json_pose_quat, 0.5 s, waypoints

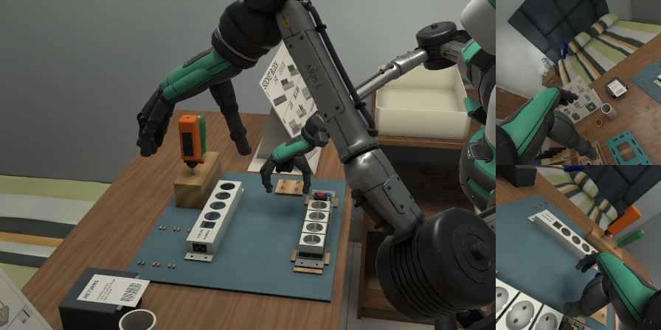R 465 -264 89, -1 0 -100, 100 0 -1, 72, tips 15 4 124, 23 90 125, 6 91 125, -10 40 66, -21 39 59. L 496 299 462, 1 0 -100, -100 0 -1, 96, tips 15 12 123, 21 -106 124, 4 -106 125, -13 -107 122, -28 -104 102. Base. Camera 287 948 775, 20 -87 -45, -98 -20 -3
{"right": {"position": [0.465, -0.264, 0.089], "rotation": [0.003, -0.708, -0.706, 0.003], "gripper": 0.072, "thumb": [0.015, 0.004, 0.124], "index": [0.023, 0.090, 0.125], "middle": [0.006, 0.091, 0.125], "ring": [-0.010, 0.040, 0.066], "little": [-0.021, 0.039, 0.059]}, "left": {"position": [0.496, 0.299, 0.462], "rotation": [0.000, -0.708, 0.707, -0.003], "gripper": 0.096, "thumb": [0.015, 0.012, 0.123], "index": [0.021, -0.106, 0.124], "middle": [0.004, -0.106, 0.125], "ring": [-0.013, -0.107, 0.122], "little": [-0.028, -0.104, 0.102]}, "base": [0.000, 0.000, 0.000]}

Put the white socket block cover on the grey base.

{"right": {"position": [0.628, -0.209, 0.071], "rotation": [-0.001, -0.711, -0.703, 0.000], "gripper": 0.073, "thumb": [0.015, 0.003, 0.124], "index": [0.023, 0.091, 0.125], "ring": [-0.010, 0.041, 0.066]}, "left": {"rotation": [0.000, -0.707, 0.707, -0.004]}}
